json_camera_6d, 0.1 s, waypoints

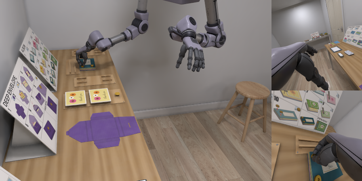R -357 -178 1683, -5 86 50, -93 -23 30, 5, tips 15 37 124, 21 56 125, 5 57 125, -11 40 66, -27 38 60. L 209 -103 1085, -26 96 7, -34 -16 93, 96, tips 15 12 123, 26 -105 124, 5 -106 125, -16 -106 122, -40 -102 103. Base. Camera 752, 3 -86 -50
{"right": {"position": [-0.357, -0.178, 1.683], "rotation": [-0.376, 0.450, -0.810, -0.925, -0.233, 0.300], "gripper": 0.005, "thumb": [0.015, 0.037, 0.124], "index": [0.021, 0.056, 0.125], "middle": [0.005, 0.057, 0.125], "ring": [-0.011, 0.040, 0.066], "little": [-0.027, 0.038, 0.060]}, "left": {"position": [0.209, -0.103, 1.085], "rotation": [-0.904, -0.221, -0.365, -0.336, -0.161, 0.928], "gripper": 0.096, "thumb": [0.015, 0.012, 0.123], "index": [0.026, -0.105, 0.124], "middle": [0.005, -0.106, 0.125], "ring": [-0.016, -0.106, 0.122], "little": [-0.040, -0.102, 0.103]}, "base": [0.000, 0.000, 0.000]}

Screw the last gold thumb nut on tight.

{"right": {"position": [-0.356, -0.174, 1.684], "rotation": [-0.806, 0.279, -0.523, -0.591, -0.438, 0.677], "gripper": 0.007, "thumb": [0.015, 0.037, 0.124], "index": [0.021, 0.060, 0.126], "middle": [0.005, 0.058, 0.126], "ring": [-0.012, 0.040, 0.065], "little": [-0.027, 0.038, 0.060]}, "left": {"position": [0.210, -0.103, 1.085], "rotation": [-0.907, -0.211, -0.363, -0.334, -0.160, 0.929], "gripper": 0.096, "thumb": [0.015, 0.012, 0.123], "index": [0.026, -0.105, 0.124], "middle": [0.005, -0.106, 0.125], "ring": [-0.016, -0.106, 0.122], "little": [-0.040, -0.102, 0.103]}, "base": [0.000, 0.000, 0.000]}
